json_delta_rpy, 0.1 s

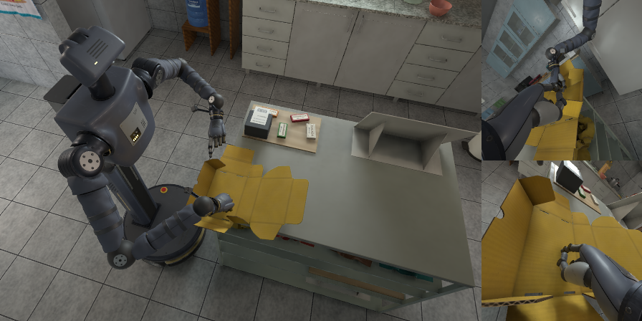R 464 -97 885, -3 -6 -100, 42 91 -6, 0, tips 33 78 95, 29 110 122, 6 40 64, -10 38 59, -22 37 54. L 355 149 955, 14 -45 -88, -28 84 -47, 0, tips 33 -78 95, 29 -110 121, 6 -40 64, -10 -38 59, -22 -37 55. Base. Camera 678 -565 2002, -15 54 -83, 96 27 1

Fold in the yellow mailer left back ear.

{"left": {"position": {"x": 6.1, "y": 1.4, "z": 2.9}, "rotation": {"roll": -0.6, "pitch": 3.3, "yaw": 3.0}}}
